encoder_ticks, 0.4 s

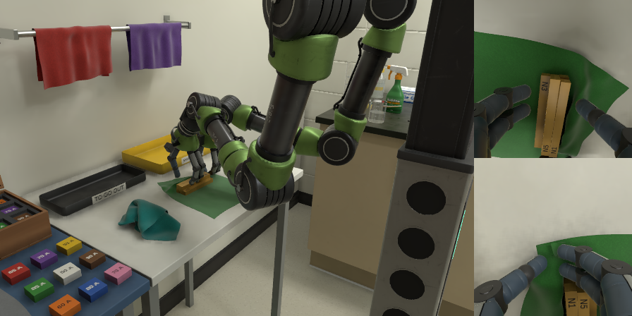R joints -12 6 100 -12 -65 -163, 569 -139 18, 3 0 -100, -100 7 -3, 12, tips 0 -15 146, 12 13 146, -12 14 146. L joints -30 12 98 -19 -74 -152, 547 -3 53, 0 0 -100, 100 -2 0, 50, tips 0 34 145, 12 -33 147, -12 -33 147. Torso joints 660. Base. Camera -188 822 549, 52 -77 -37, -83 -56 2
1911,2118,3181,1914,1305,194,12,0,-15,146,12,13,146,-12,14,146,1712,2188,3162,1836,1204,313,50,0,34,145,12,-33,147,-12,-33,147,660,0,0,2048

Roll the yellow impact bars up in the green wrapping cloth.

1904,2071,3213,1881,1407,224,13,0,-15,146,12,13,147,-12,14,147,1712,2188,3161,1836,1204,313,50,0,35,145,12,-32,147,-12,-32,147,660,0,0,2048
